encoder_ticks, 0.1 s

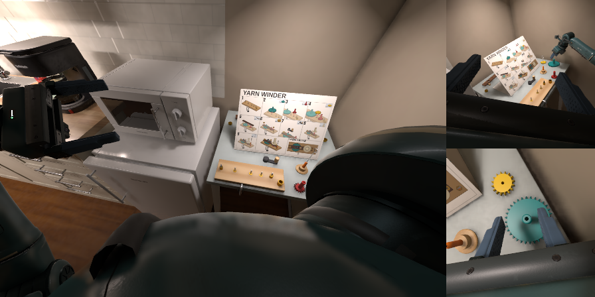R joints -17 8 70 113 -158 80 -4, 166 -638 908, 30 -46 -83, -83 -55 0, 49. L joints 35 10 -1 113 97 -89 126, 413 51 1260, -2 -100 -7, -92 4 -38, 110. Torso joints 496. Base. Head -28 49. Camera 99 -36 1422, 59 -31 -75, -46 -89 0
1859,2143,2843,3334,254,2959,2006,49,2444,2160,2035,3339,3156,1035,3477,110,496,0,0,2048,1735,2601

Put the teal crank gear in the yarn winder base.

1855,2155,2831,3323,227,2945,2061,49,2443,2160,2035,3339,3156,1035,3476,110,497,0,0,2048,1735,2601
